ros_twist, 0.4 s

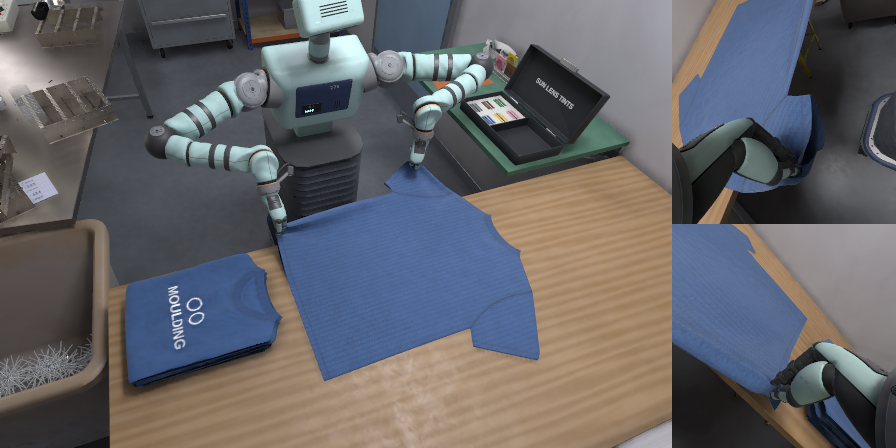R 477 -249 70, 0 0 -100, 100 0 0, 0, tips 11 33 105, 18 41 105, 3 43 105. L 345 243 73, -37 17 -91, -83 38 41, 0, tips 12 -32 104, 18 -39 104, 3 -38 105. Base. Camera 1252 -393 985, -61 25 -75, 34 94 3

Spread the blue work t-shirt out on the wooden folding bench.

right_twist: {linear: {x: -0.010, y: 0.001, z: 0.001}, angular: {x: 0.00, y: 0.00, z: 0.00}}
right_gripper: {position: 0.000}
right_thumb: {thumb_x: 0.000, thumb_y: 0.000, thumb_z: 0.000}
right_index: {index_x: 0.000, index_y: 0.000, index_z: 0.000}
right_middle: {middle_x: 0.000, middle_y: 0.000, middle_z: 0.000}
left_twist: {linear: {x: -0.008, y: 0.000, z: 0.001}, angular: {x: 0.01, y: 0.02, z: 0.00}}
left_gripper: {position: 0.000}
left_thumb: {thumb_x: 0.000, thumb_y: 0.000, thumb_z: 0.000}
left_index: {index_x: 0.000, index_y: 0.000, index_z: 0.000}
left_middle: {middle_x: 0.000, middle_y: 0.000, middle_z: 0.000}
cmd_vel: {linear: {x: 0.000, y: 0.000}, angular: {z: 0.000}}
